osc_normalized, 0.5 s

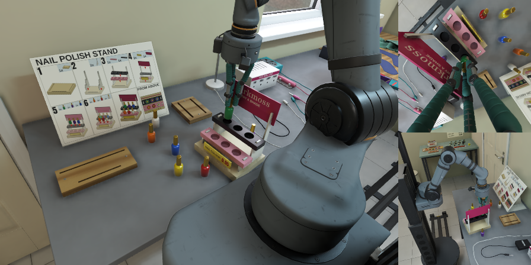R 437 -208 186, -1 0 -100, -14 99 0, 13. Base. Camera -16 258 582, 61 -47 -64, -56 -82 8

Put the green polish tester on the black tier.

[0.004, -0.001, -0.028, -0.007, -0.012, 0.000, 0.90, 0.000, 0.000, 0.000]
